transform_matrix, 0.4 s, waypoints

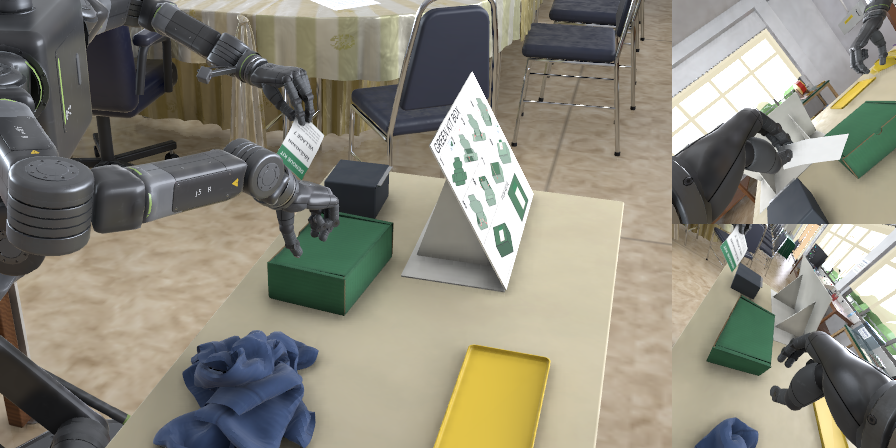R 467 -198 171, 11 13 -99, 64 75 17, 38, tips 15 20 124, 24 74 125, 6 73 125, -10 40 66, -22 39 60. L 455 213 220, 49 -39 -78, -59 51 -63, 0, tips 14 -42 123, 23 -52 125, 5 -53 125, -10 -43 56, -22 -42 51. Base. Camera 477 -1504 869, 2 89 -46, 100 -3 0
right matrix: -0.763 0.636 0.111 0.467 0.646 0.753 0.126 -0.198 -0.004 0.168 -0.986 0.171; gripper: 0.038; thumb: 0.015 0.020 0.124; index: 0.024 0.074 0.125; middle: 0.006 0.073 0.125; ring: -0.010 0.040 0.066; little: -0.022 0.039 0.060
left matrix: -0.647 -0.586 0.488 0.455 -0.762 0.515 -0.394 0.213 -0.021 -0.626 -0.779 0.220; gripper: 0.000; thumb: 0.014 -0.042 0.123; index: 0.023 -0.052 0.125; middle: 0.005 -0.053 0.125; ring: -0.010 -0.043 0.056; little: -0.022 -0.042 0.051
base: 0.000 0.000 0.000

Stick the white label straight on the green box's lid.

right matrix: -0.809 0.581 0.088 0.487 0.588 0.800 0.119 -0.185 -0.001 0.148 -0.989 0.148; ring: -0.010 0.040 0.065; little: -0.021 0.039 0.060
left matrix: -0.465 -0.599 0.652 0.470 -0.867 0.457 -0.198 0.157 -0.180 -0.657 -0.732 0.217; thumb: 0.014 -0.053 0.119; index: 0.022 -0.045 0.123; middle: 0.006 -0.048 0.122
